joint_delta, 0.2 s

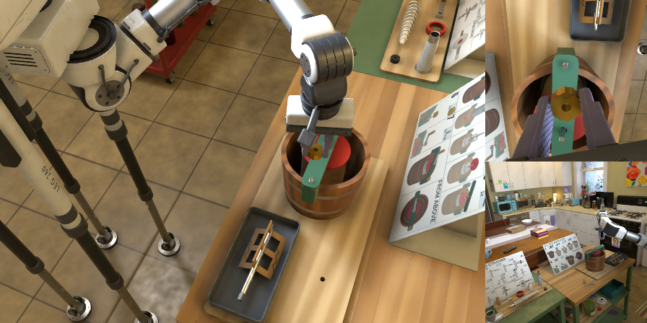R joints -48 113 81 106 65 92 -154, 690 -80 289, 0 0 -100, -100 -5 0, 27. Torso joints 682. Camera 687 -620 987, -15 57 -81, 98 18 -5

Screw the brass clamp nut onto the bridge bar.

R519502514502500482449473
